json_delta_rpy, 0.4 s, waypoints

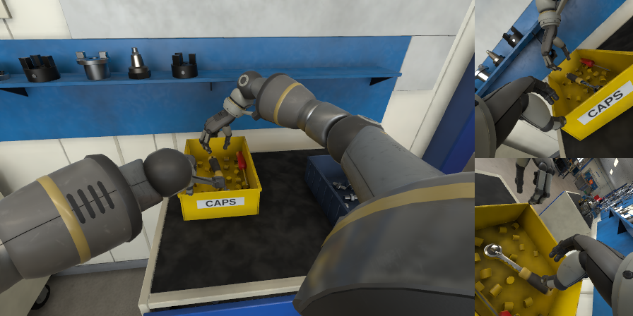R 685 -501 930, 11 -7 -99, 54 84 0, 36, tips 13 15 104, 20 63 105, 5 64 105, -8 34 56, -18 33 50. L 622 -340 924, 22 -22 -95, -67 67 -31, 31, tips 12 -17 104, 20 -61 105, 5 -61 105, -8 -33 56, -18 -32 50. Camera 268 -70 1263, 53 -67 -53, -78 -62 0

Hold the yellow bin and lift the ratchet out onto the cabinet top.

{"right": {"position": {"x": 0.6, "y": -1.5, "z": -45.1}, "rotation": {"roll": 0.0, "pitch": 0.0, "yaw": 0.5}, "grip": 0.45, "thumb": {"thumb_x": -0.8, "thumb_y": -0.1, "thumb_z": -0.1}, "index": {"index_x": 0.0, "index_y": 0.2, "index_z": 0.0}, "middle": {"middle_x": 0.0, "middle_y": 0.2, "middle_z": 0.0}, "ring": {"ring_x": -0.1, "ring_y": 0.0, "ring_z": 0.0}, "little": {"little_x": 0.2, "little_y": 0.0, "little_z": 0.1}}, "left": {"position": {"x": 0.2, "y": 0.8, "z": -42.1}, "rotation": {"roll": 0.0, "pitch": 0.1, "yaw": 0.0}, "grip": 0.28, "thumb": {"thumb_x": 0.2, "thumb_y": -5.2, "thumb_z": 0.2}, "index": {"index_x": 0.0, "index_y": 3.7, "index_z": -0.5}, "middle": {"middle_x": 0.0, "middle_y": 5.1, "middle_z": 0.3}, "ring": {"ring_x": 0.0, "ring_y": -0.5, "ring_z": 0.0}, "little": {"little_x": 0.0, "little_y": -1.0, "little_z": -0.5}}}
